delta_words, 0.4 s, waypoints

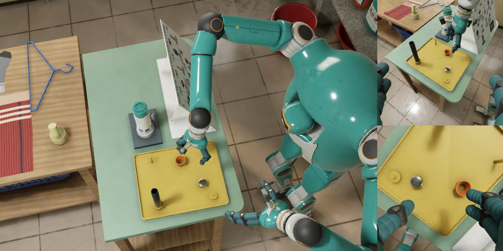R -35 1493 682, -13 98 -12, -80 -3 59, 68, tips 0 -43 146, 12 42 147, -12 42 147. L 134 1275 433, -57 59 57, 73 4 69, 126, tips 0 75 145, 12 -74 147, -12 -74 147. Base. Camera 1660, -3 88 48, 100 3 0

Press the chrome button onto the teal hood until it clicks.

R right 39 down 81 near 49 tipaway 4 ccw 5 tipright 5 open 1t500500500i500501500m500500500 L down 1 tipaway 0 B500500500
